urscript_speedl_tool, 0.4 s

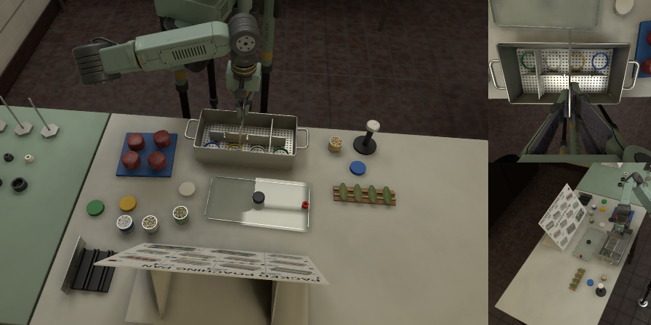R 0 785 729, -1 100 0, -99 -1 11, 2. Base. Camera 933, 0 82 57, 100 0 0

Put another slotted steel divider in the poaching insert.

speedl(in_tool([-0.028, -0.024, 0.027, 0.00, 0.00, 0.00]), a=5)
rq_move(255)
set_base([0.000, 0.000, 0.000])
